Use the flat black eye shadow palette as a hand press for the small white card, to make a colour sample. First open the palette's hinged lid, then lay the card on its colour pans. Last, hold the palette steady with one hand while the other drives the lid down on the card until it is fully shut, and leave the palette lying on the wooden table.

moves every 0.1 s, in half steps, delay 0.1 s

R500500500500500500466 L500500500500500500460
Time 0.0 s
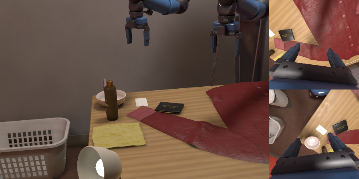C521 R498617705500600500580500440094e554580758 L588613631500600500580500440094e640578687

R509500486495498503500 L500500518500506502460
R525502462488494508500 L498502547497512505460
R545504436479488512500 L497504581495522511500
R562506413470482516500 L494506611495532515460
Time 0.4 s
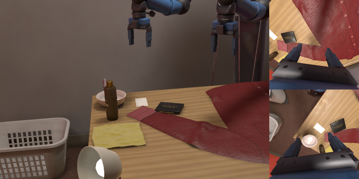C521 R501618699496600494582499442084e556581758 L587614638497600498575501434074e642580691

R569504398465480519500 L495506626492536517460
R573506393463480519500 L494508632492538517464
R571508393463480519500 L494508632494536517500
R571508393463480519500 L492508629494536517500
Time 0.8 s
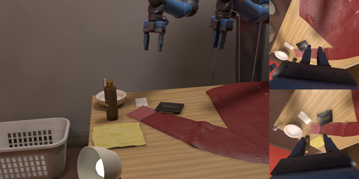C521 R517619677486594468589498455060e567585760 L586615666484599495554505416017e653589709

R560506405468482516500 L490510629494538517500
R546506428475486513500 L490510629494538517500
R528502457484492509500 L492508629494538519500
R512500484 L492508631494538519500
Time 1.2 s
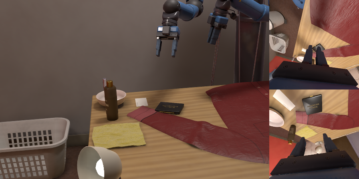C521 R529621659481583447594500467060e574587761 L584617694470595496528505404016e668592722

L492508631494538517500
L490508631494538517500
L492508613497532516500
L495506587497524512500
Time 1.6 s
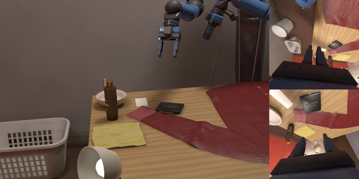C521 R529621658481582446594500467060e574587761 L582619722457590501500501400016e681592725

L495504552498516508500
L497502522
hold
R500500500
